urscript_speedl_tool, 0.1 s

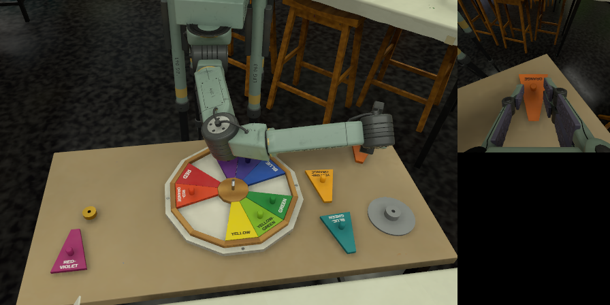R 390 768 805, 24 71 66, 94 0 -34, 36. Base. Camera 830, 0 72 70, 100 0 0

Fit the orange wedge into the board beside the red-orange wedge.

speedl(in_tool([-0.004, -0.002, 0.067, 0.01, -0.03, -0.01]), a=5)
rq_move(196)
set_base([0.000, 0.000, 0.00])
